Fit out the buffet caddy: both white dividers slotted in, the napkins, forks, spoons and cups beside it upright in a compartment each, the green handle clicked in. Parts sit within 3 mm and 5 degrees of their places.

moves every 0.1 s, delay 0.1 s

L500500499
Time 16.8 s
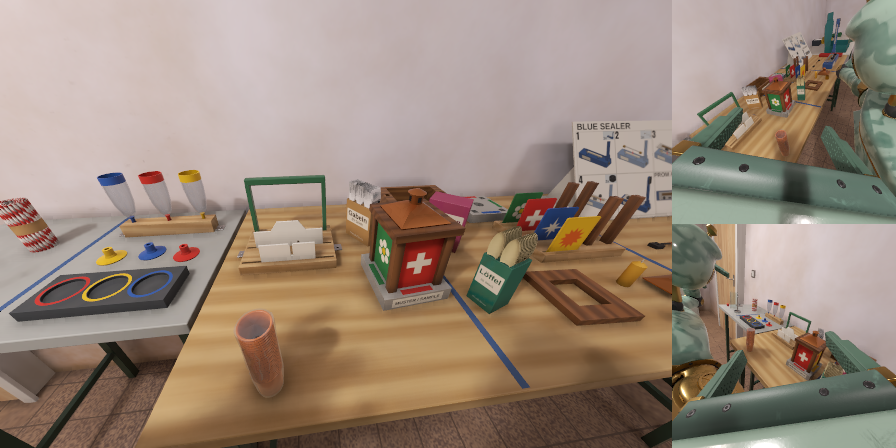C530 R572511258421507561553458574110e625556277 L457506260574529561550536422110e375547239 E486530

R500498499 L500498499
R500495498e501499496 L500495498e498495493
R501491497e501497493 L501490498e496490486
R501487497501500500500e501494493 L501486497501500500500e496487483
R500484498e500491493 L500483498e498485484
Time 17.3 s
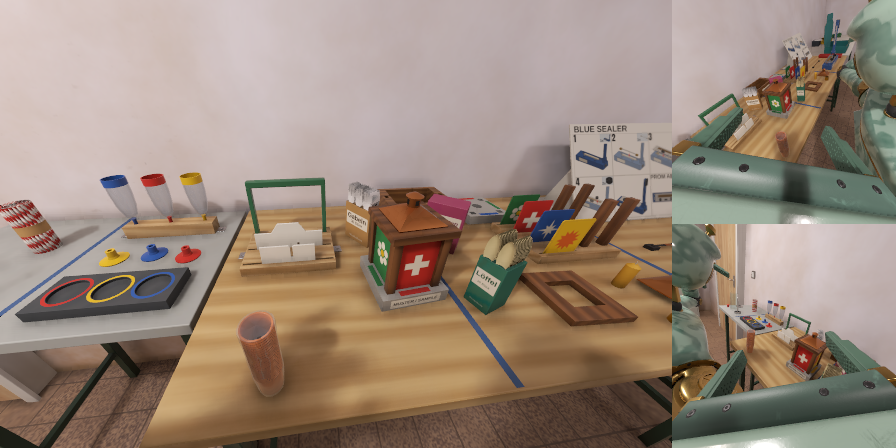C530 R572512259421507561553458574110e625558277 L457506261574529561550537422110e373547238 E486530

R500480499e500488491 L500480499e499481484
R501476498e501485490 L501475498e500477483
R501472498e502483488 L501472498e500474484
R500472499e502482489 L500472499e501474485
R500475499e500483491 L499474499e501476486
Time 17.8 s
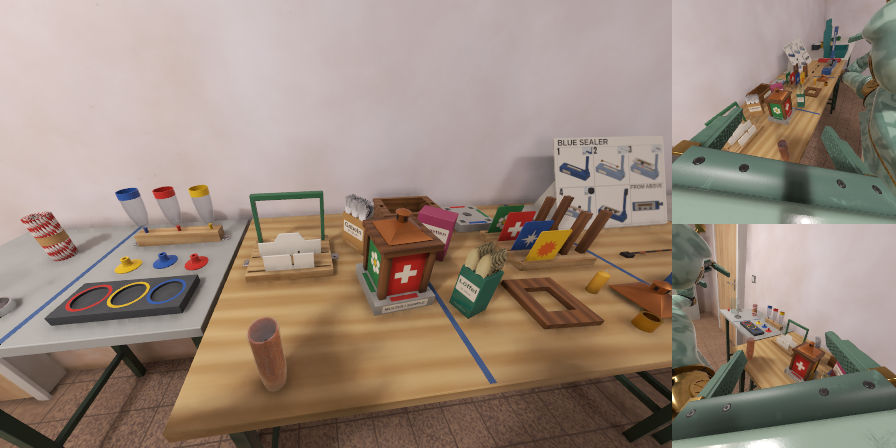C530 R570511264421507560553458574110e624562279 L456504266574529561550537422110e371547236 E486530

R500478499e499485492 L500477499e501478486
R500478500e499485492 L500478499e501479487
R500478500e499485492 L500478499e501479488
R500478499e500484492 L500477500e502478489
R500479499e499485492 L500479500e502479490
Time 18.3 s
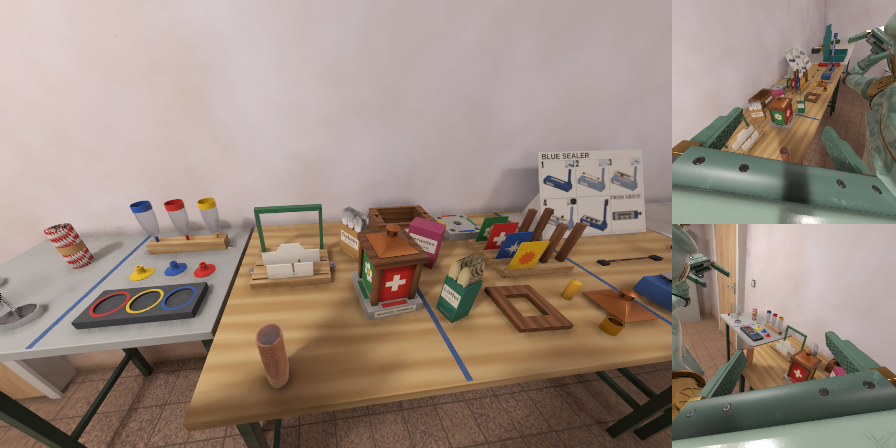C530 R569511271420507560553458574110e622566281 L454505273574529561550537422110e370548236 E486530

R501478500e500485492 L500478500e502479490
R500478500e500485492 L500478499e502479490
R500477499e500484491 L500478499e502478490
R500477499e500483491 L500477500e502477490
R500476500e500482491 L500476500e502476491
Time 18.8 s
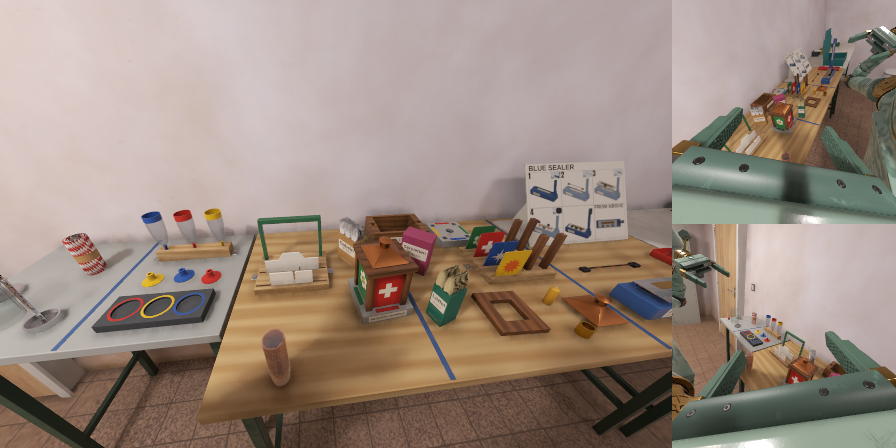C530 R567511277420506560553458574110e621570282 L452505279574529561550537422110e370549237 E486530

R500476500e501482491 L500476500e502476491
R500478500e500484491 L500478500e502478491
R500479500e500484492 L500478499e502478491
R500478500e501483492 L500478500e502478492
R500479500e501484492 L500479500e502479493
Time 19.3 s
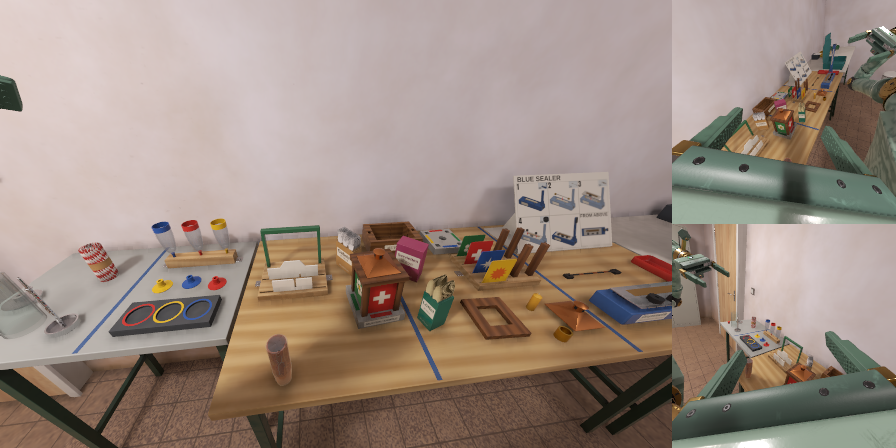C530 R566512283420506560553458574110e619573283 L451506285574529561550537422110e369549237 E486530

R501479500e501484492 L500479500e502479493
R500480500e501484492 L500479500e502479493
R500480500e501483492 L500480500e501479494
R500480500e501484492 L499480500e501480494
R500481500e501484492 L499481500e501481494
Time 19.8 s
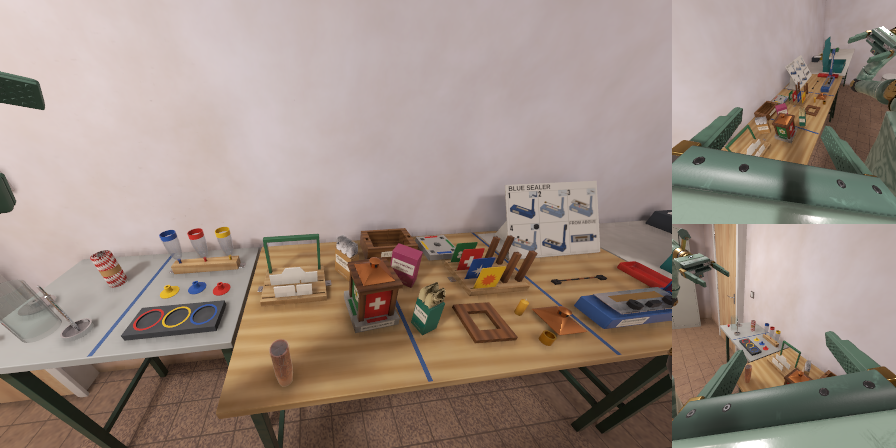C530 R564512287421506560553458574110e619575283 L450506289574529561550537422110e369548238 E486530

R500481500e501484492 L500481500e501480494
R500482500e501484492 L500482500e501480494
R500482500e502484491 L500481500e501481495
R500482500e502484491 L500482501e501481496
R500482500e502484491 L500482501e501481495
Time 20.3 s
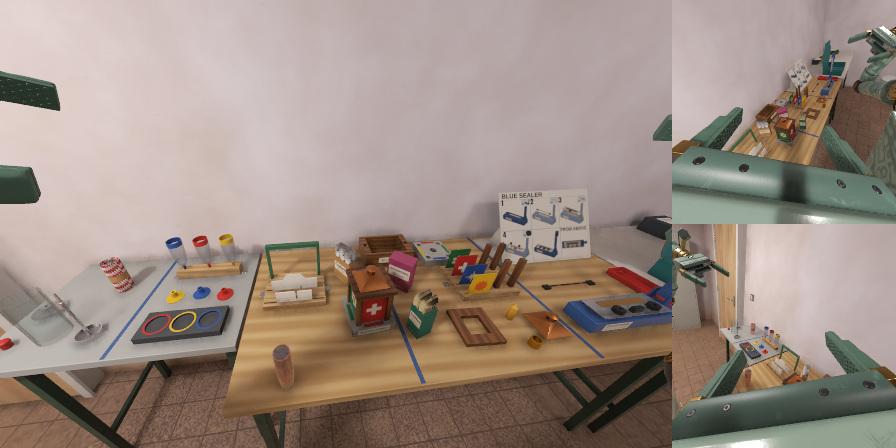C530 R563512291421506560553458574110e618577282 L449506293574529561550537422110e369548239 E486530

R500485500e500487491 L500485500e501483493
R500489500e499492491 L500489500e500486492
R500493500e500495492 L500494500499500500500e500491494
R500497501499500500500e502497494 Le500496498
hold
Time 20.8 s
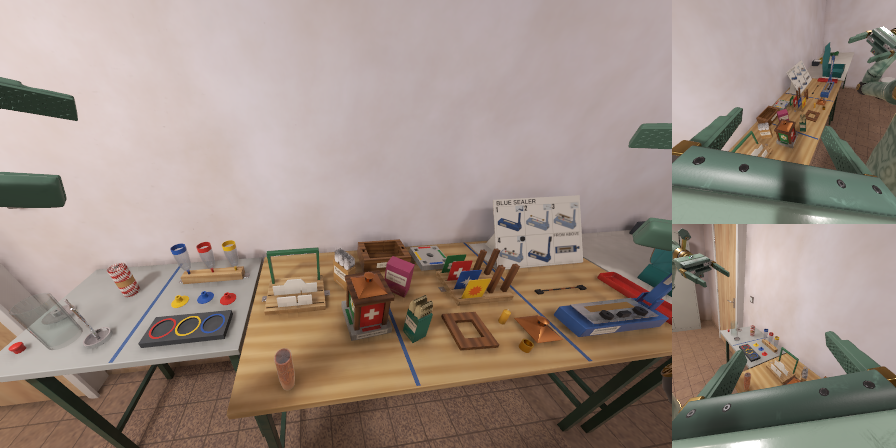C530 R563514294421506560553458574110e618580280 L448509296574529561550536422110e368548238 E486530

L500499500
hold
hold
B500500499
L500499500 B502502492
B506506480
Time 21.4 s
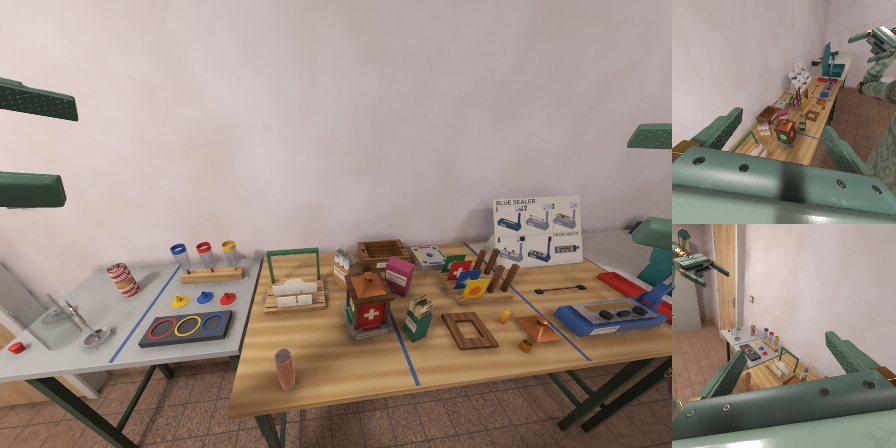C530 R563514294421507560553459574110e618579279 L448509296574529561550536422110e368548238 E486530

B511510467
B515514455
B518516444
B521518434
B523520427
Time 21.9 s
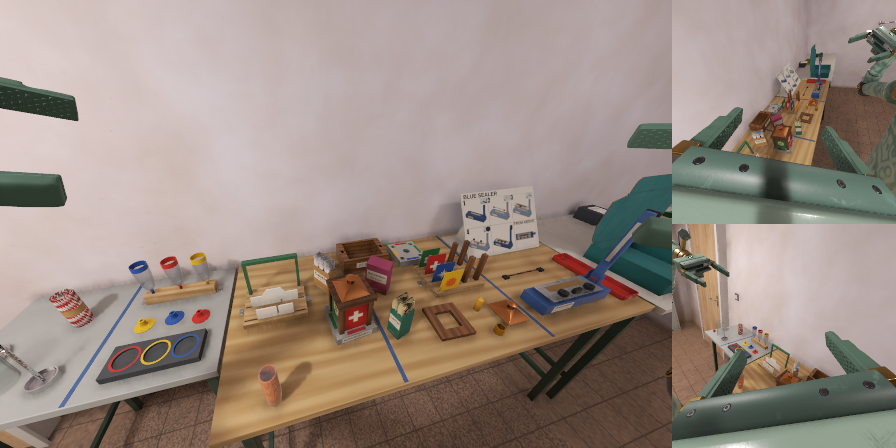C530 R563514294421507560553458574110e618579281 L448509296574529561550536422110e369548234 E486530

B524522423
B525522422
B525522423
B524521426
B522519432
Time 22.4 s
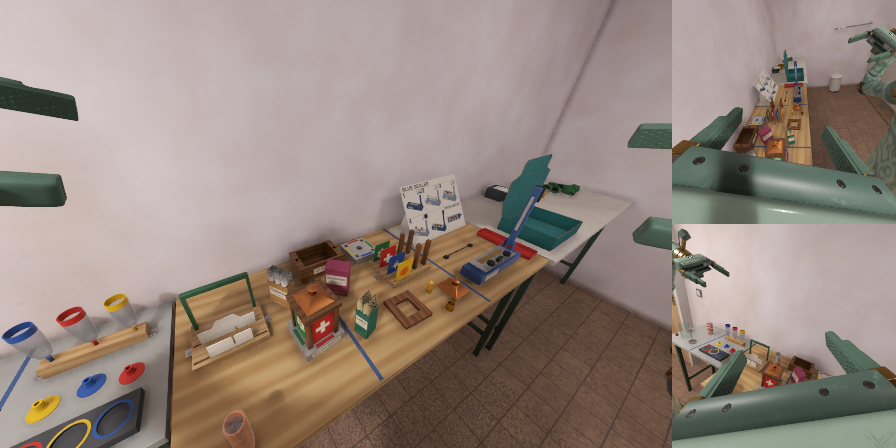C530 R563514294421507560553458574110e618579282 L448509296574529561550536422110e369548234 E486530

B519517440
B516514450
B512511461
B508508474
B504504488
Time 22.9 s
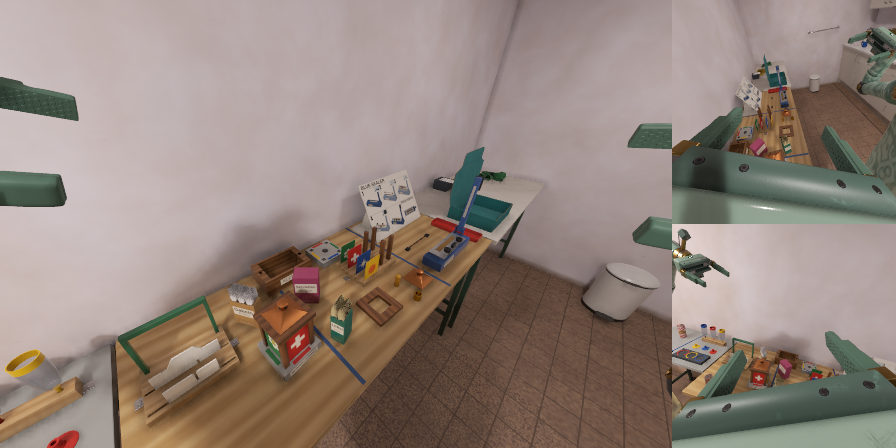C530 R563514294421507560553459574110e619579280 L448509296574529561550536422110e369548236 E486530

hold
hold
hold
hold
hold
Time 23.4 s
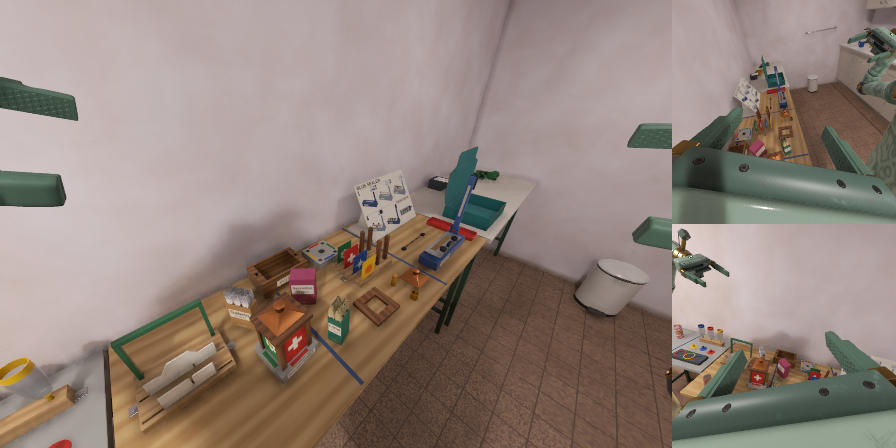C530 R563514294421507560553459574110e618579279 L448508296574529561550536422110e368548238 E486530

E506505
E526524
E554550
E574569
E574568
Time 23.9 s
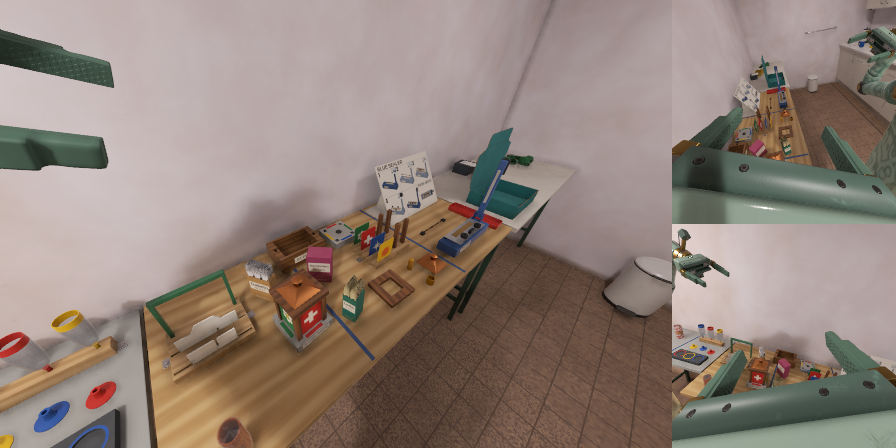C537 R571512286429507570562459567110e624577265 L457506303581529551540536416110e371545256 E493537

E552548
hold
hold
hold
hold
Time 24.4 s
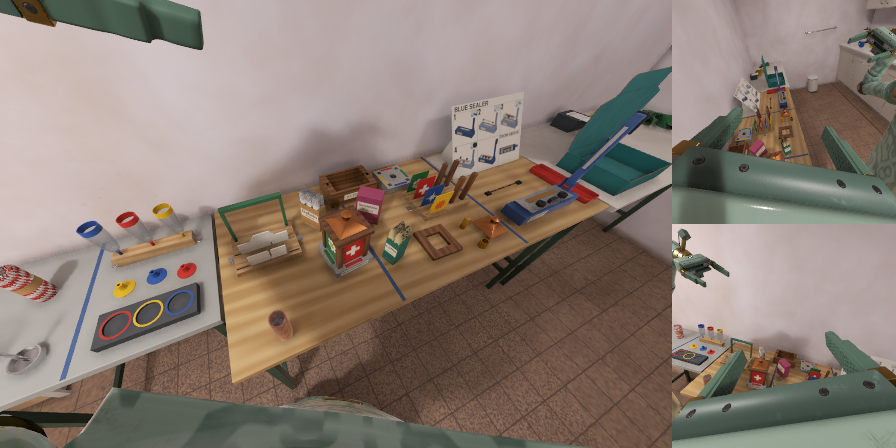C549 R582507271446507584575459552110e630572239 L475501313590529532520536409110e380541286 E506549

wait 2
L498509502499499501460
L495521505498499502460
L491535509496498504460
L489544511495497505464
L488550513494496506500
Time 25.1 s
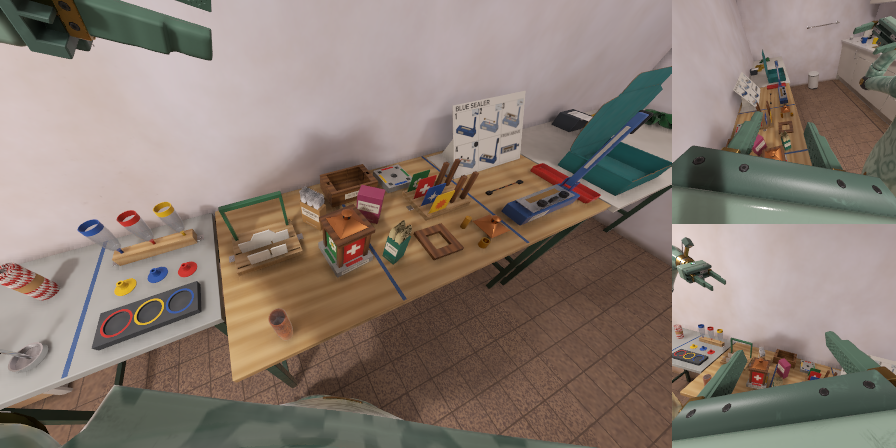C549 R582507271446507584575459552110e630572239 L473510315589533532521534408058e377544282 E506549

L487552513494496506500
L487553513494496507500
L487553513494497507500
L487553514494497506500
L487553514494496506500
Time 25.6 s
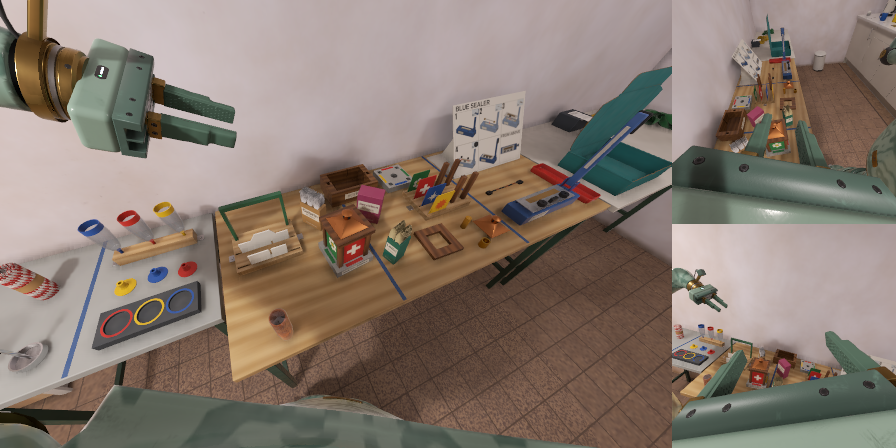C549 R582507271446507584575458552110e630572239 L467537322582546534523527406034e370550269 E506549

L487553513494496507500
L486552513494496507500
L486553513493496506500
L487553513493496506500
L487553513494496506500
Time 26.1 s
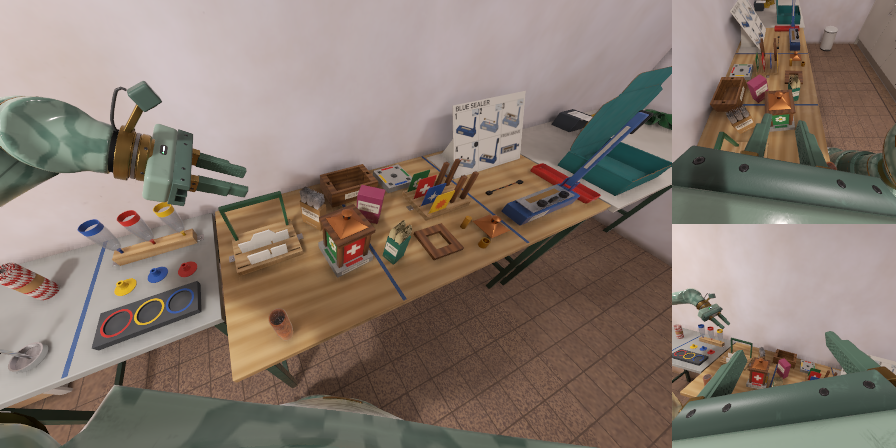C549 R582507271446507584575459552110e630572239 L460565329575558533527518405034e368553263 E506549

L487552513494496506500
L487552513494496506500
L486552513493496506500
L486552513493496506500
L487553513494496506500
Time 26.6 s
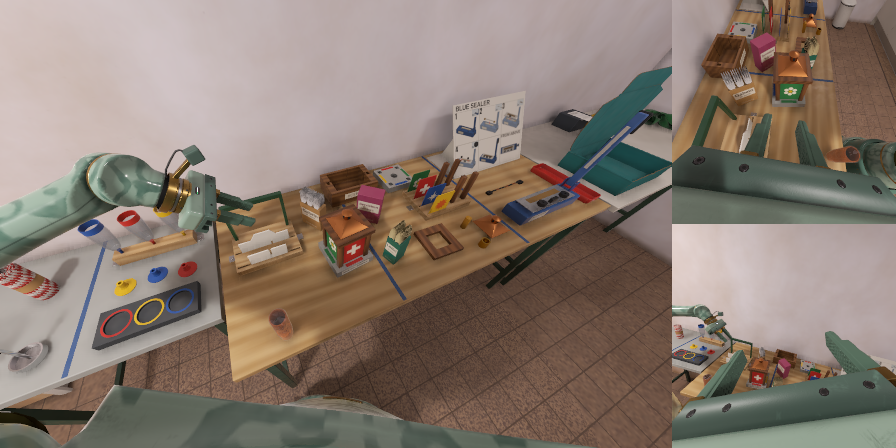C549 R582507271446507584575458551110e630572239 L453594336566569530532510406034e371560264 E506549

L487552513494496506500
L487551513494496506500
L487549512494496506500
L488545511494497505500
L491535508496497504500
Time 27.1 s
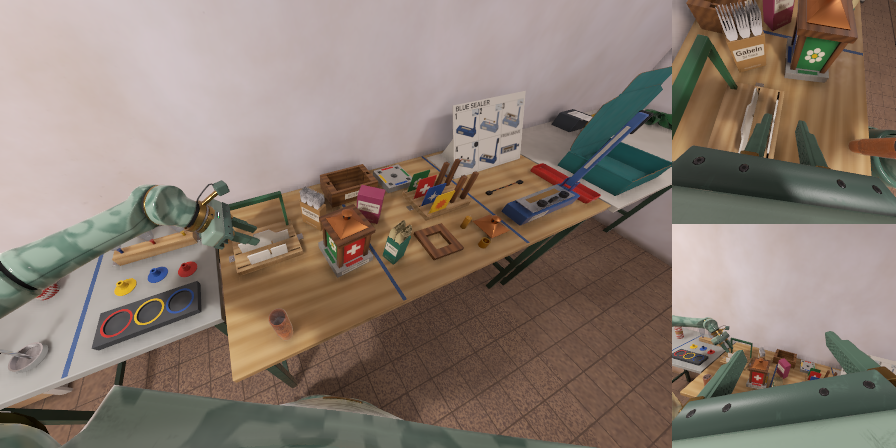C549 R582507271446507584575459552110e630572239 L446621342557578525537503407034e376570268 E506549

L494523506498498503500
L497511503499499502500
hold
hold
hold
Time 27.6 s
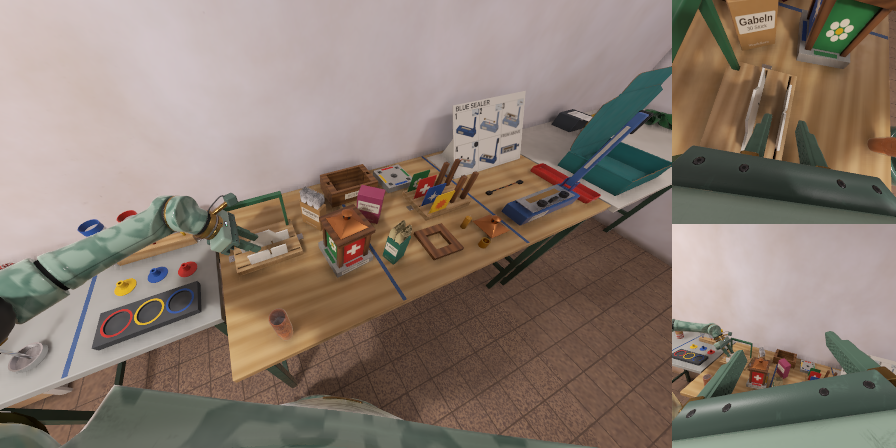C549 R582507271446507584575458551110e630572239 L443632345553582523539500408034e380574270 E506549

hold
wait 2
L504507501
L508514502
L512519503
L512521503
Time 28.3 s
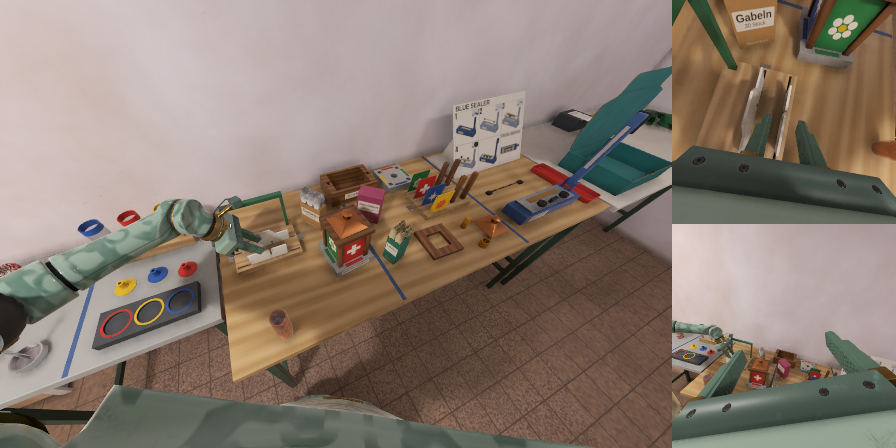C549 R582507271446507584575459551110e630572239 L445636346553582523539500408034e382576271 E506549

L511522503
L508520502500500500488
L506517502
L503514501
L502508500
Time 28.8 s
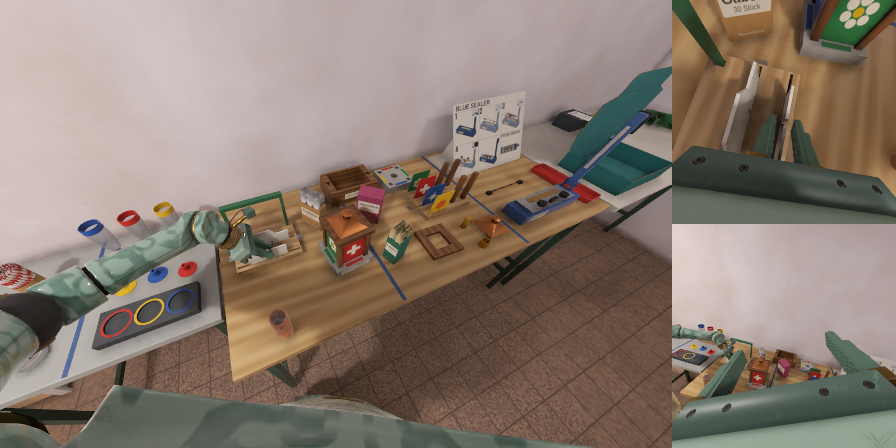C549 R582507271446507584575459551110e630572239 L450647347553582522539500408022e387582273 E506549

hold
hold
L500499500500500500478
hold
hold
hold
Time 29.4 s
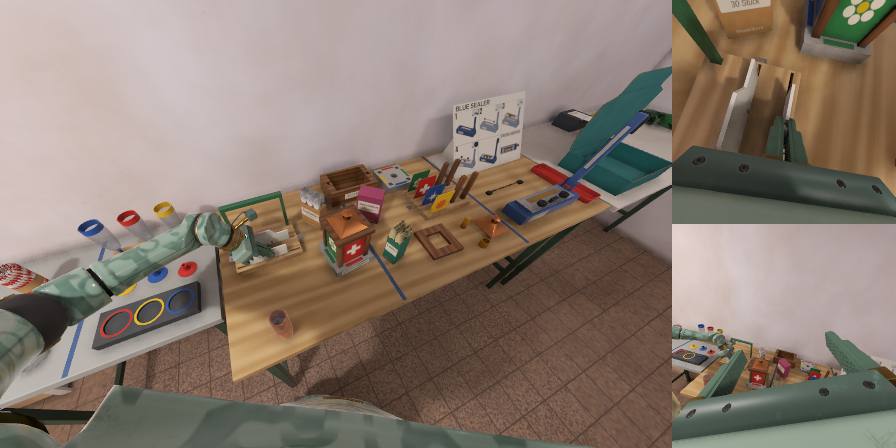C549 R582507271446507584575458551110e630572239 L450648347553582522539500408003e388583274 E506549

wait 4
L500492500
L499484500
L499478499
L500474499
L500466500
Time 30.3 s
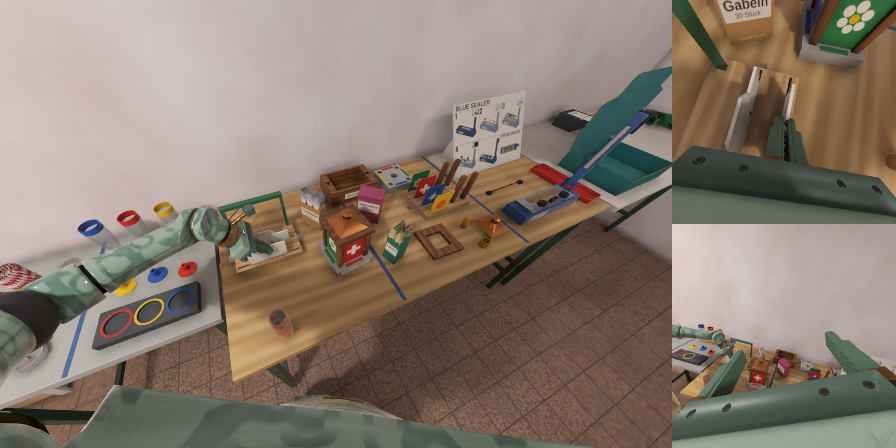C549 R582507271446507584575459551110e630572239 L450643347553582523539500408003e386580274 E506549

L500458500
L500453499
L500450499
L500449499
L500450499500501500500
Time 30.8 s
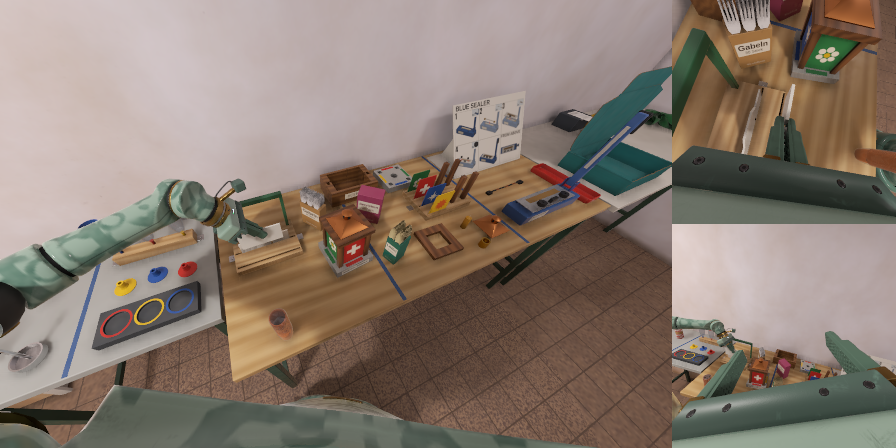C549 R582507271446507584575458551110e630572239 L450621347553582523540500408003e381571275 E506549

L501453500
L501457500
L500467499
L500478499
L500489500
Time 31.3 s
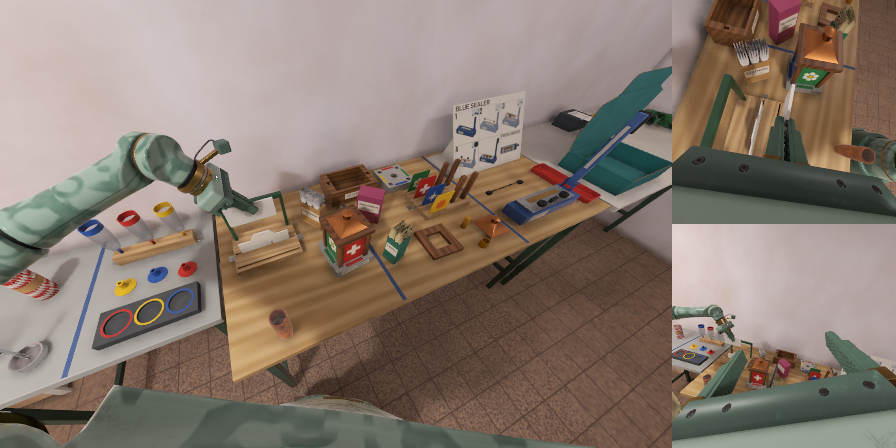C549 R582507271446507584575459551110e629572239 L450598347552582523539500408003e378562277 E506549

hold
hold
hold
B501499497
B505498489
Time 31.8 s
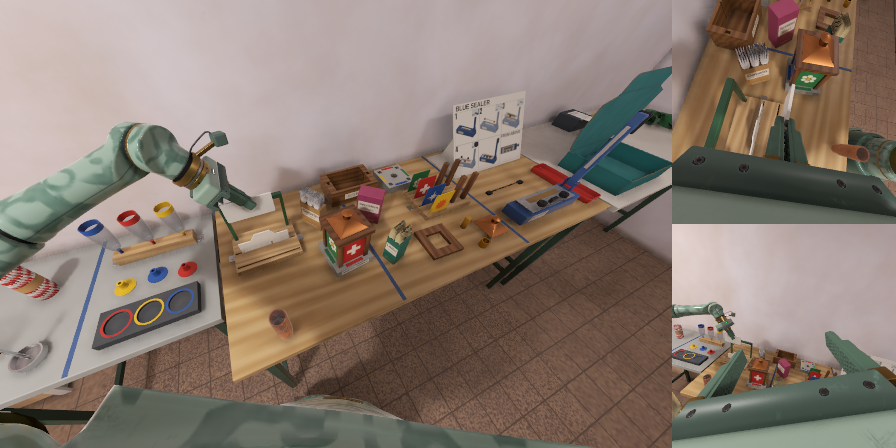C549 R582507271446507584575459552110e630572239 L450595347553582522539500408003e378561278 E506549

B510496477
B516494465
B520491455
B524489446
B527488439
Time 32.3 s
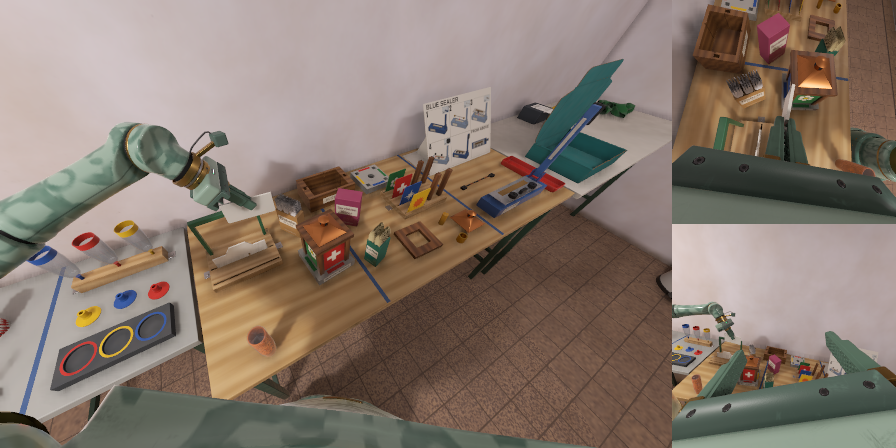C549 R582507271446507584575458551110e629572240 L450595347553582522539500408003e377561274 E506549

B529487434
B530486431
B530486431
L501499499 B529487433
B528488438
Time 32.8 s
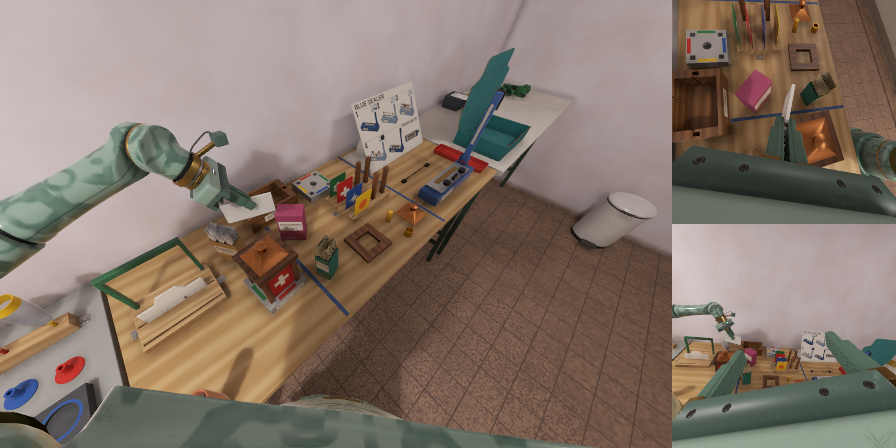C549 R582507271446507584575459552110e628572240 L450595347553582522539500408003e376561273 E506549

B525489444
B521491453
B516493463
B511495474
B506497486
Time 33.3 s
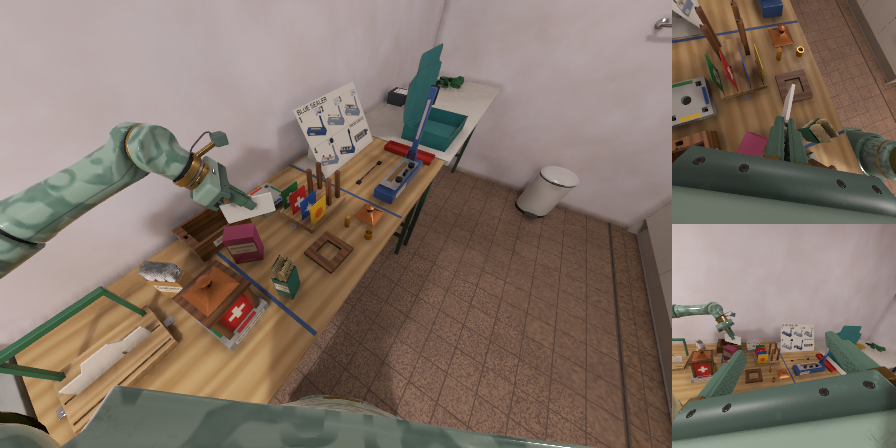C549 R582507271446507584575459552110e629572239 L450595347553582522539500408003e377561276 E506549

hold
hold
hold
hold
hold
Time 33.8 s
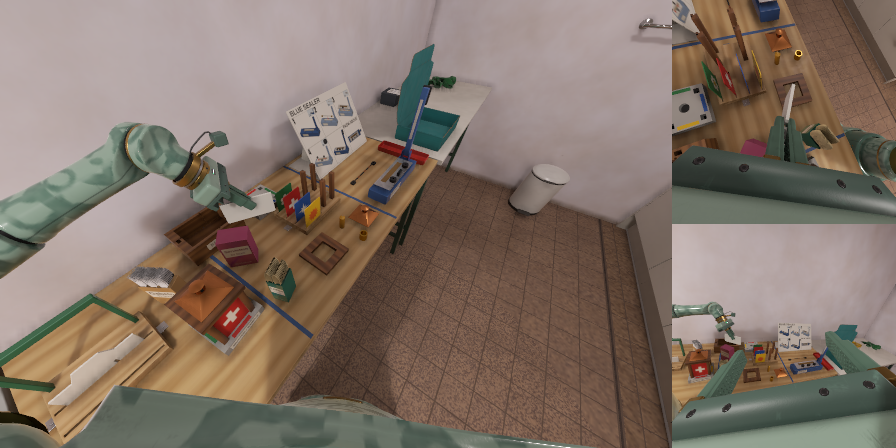C549 R582507271446507584575458551110e630572239 L450595347553582523539500408003e378561278 E506549

L496500502500496500500
L492499504499492499500
L487499507499488499500
L484499509499485499500
L482499511499483499500
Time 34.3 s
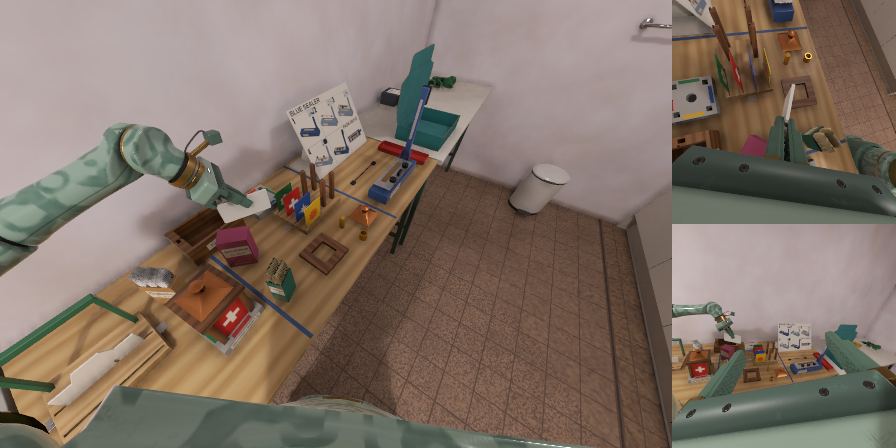C549 R582507271446507584575458552110e630572239 L446595349550582528551499414003e377561276 E506549

L480500511499482499500
L479500511499481498500
L479499511499481498500
L480500511499481499500
L480499511499481499500
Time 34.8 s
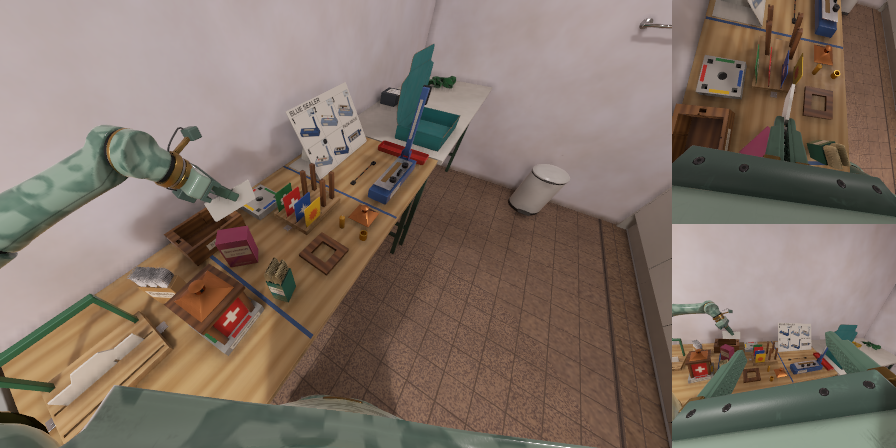C549 R582507271446507584575458552110e630572239 L436595355541581542576495435003e375560272 E506549

L479499511500481498500
L479500511500481498500
L479500510499481498500
L480499510499481498500
L480499510500481498500
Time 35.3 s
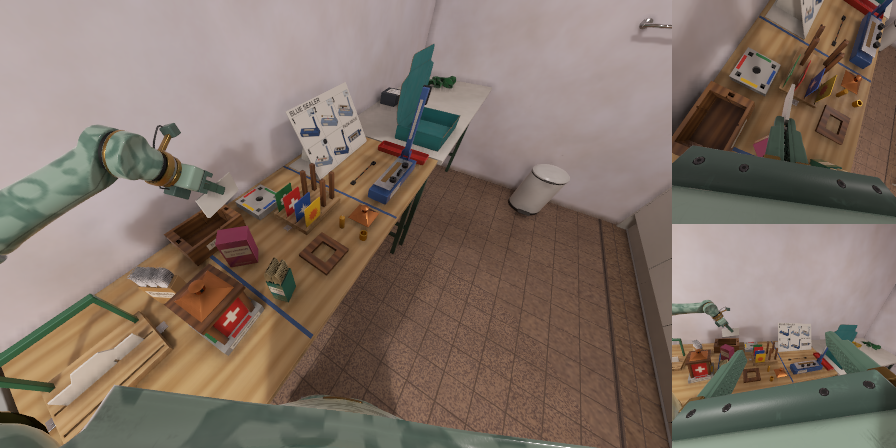C549 R582507271446507584575458552110e630572239 L425595361527581553593491465003e374559270 E506549

L479500510500481498500
L479501510500481498500
L479503509499481499500
L480504509499481499500
L480505509500481498500
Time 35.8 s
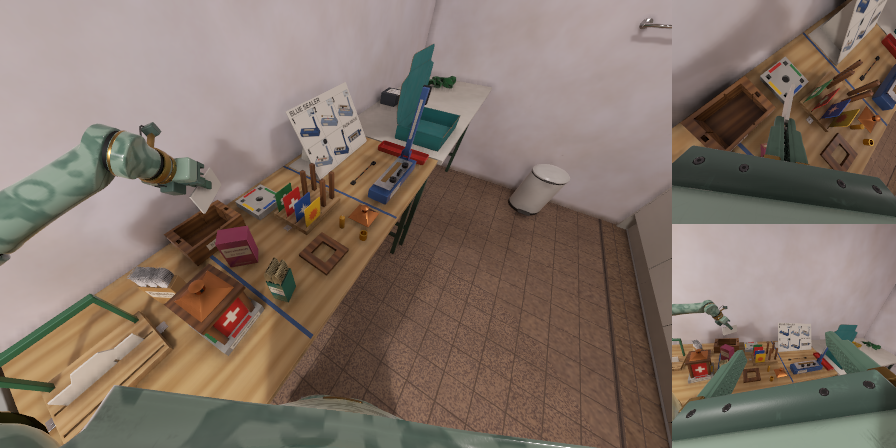C549 R582507271446507584575458551110e630572239 L414596366510580559599488499003e374560271 E506549

L481506508500481498500
L481508508500481498500
L482510508500481498500
L482512507500481498500
L483514507501482499500
